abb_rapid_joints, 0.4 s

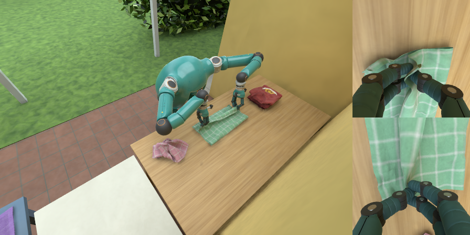R joints 99 70 -46 143 -89 102 -82, 379 -160 867, 20 1 -98, 98 -8 20, 0, tips 0 -3 144, 12 3 147, -12 -3 145. L joints 110 84 -66 140 -94 79 80, 425 169 859, 27 -12 -95, 96 -5 28, 0, tips 0 6 145, 12 -5 146, -12 -5 146. Torso joints 336. Base. Camera 789 -766 1763, -49 43 -76, 64 77 2
T_ROB_R: MoveAbsJ [99.0,70.4,-46.0,142.7,-88.9,101.7,-81.8], vmax, fine, tool0;
T_ROB_R: g_MoveTo 0.0;
T_ROB_R: Set_thumb [0.0,-3.2,143.8];
T_ROB_R: Set_index [11.5,3.5,146.9];
T_ROB_R: Set_middle [-11.5,-3.2,144.9];
T_ROB_L: MoveAbsJ [110.4,83.5,-66.4,139.6,-93.6,79.2,80.1], vmax, fine, tool0;
T_ROB_L: g_MoveTo 0.0;
T_ROB_L: Set_thumb [0.0,5.8,144.6];
T_ROB_L: Set_index [11.5,-5.2,146.0];
T_ROB_L: Set_middle [-11.5,-4.8,146.0];
Set_torso [335.7];
Set_base [0.0,0.0,0.0];

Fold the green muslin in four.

T_ROB_R: MoveAbsJ [97.3,68.3,-48.1,142.0,-86.4,102.3,-80.9], vmax, fine, tool0;
T_ROB_R: Set_thumb [0.0,12.6,134.8];
T_ROB_R: Set_index [11.5,-12.4,138.9];
T_ROB_R: Set_middle [-11.5,-14.0,138.7];
T_ROB_L: MoveAbsJ [107.7,85.0,-66.7,142.0,-94.1,76.6,80.5], vmax, fine, tool0;
T_ROB_L: Set_thumb [0.0,-11.6,134.7];
T_ROB_L: Set_index [11.5,9.1,138.8];
T_ROB_L: Set_middle [-11.5,9.5,139.0];
Set_base [0.1,0.0,0.0];
